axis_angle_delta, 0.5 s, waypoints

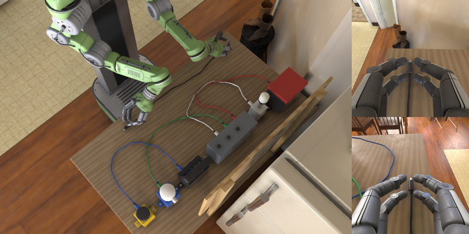R 411 -258 48, -1 -79 -61, -100 1 0, 11, tips 19 -14 146, 18 13 146, -18 13 146, -18 -13 145. L 420 342 48, 0 79 -61, 100 -1 0, 11, tips 18 13 146, 18 -14 146, -18 -13 146, -18 13 146. Base. Camera 982 -473 1469, -29 25 -92, 68 74 -2

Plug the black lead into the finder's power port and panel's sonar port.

right position: 0.0 -0.3 -1.9; rotation: 0.84 -0.40 0.36 0.1; gripper: 0.0; thumb: 0.0 1.2 -0.4; index: 0.0 -1.6 -0.6; middle: 0.0 -1.7 -0.6; ring: 0.0 1.5 -0.5
left position: 0.0 0.3 -1.8; rotation: 0.66 0.12 -0.74 0.7; gripper: 0.0; thumb: 0.0 -0.6 -0.1; index: 0.0 0.9 -0.2; middle: 0.0 0.9 -0.2; ring: 0.0 -0.9 -0.2
base: 0.0 0.0 0.0
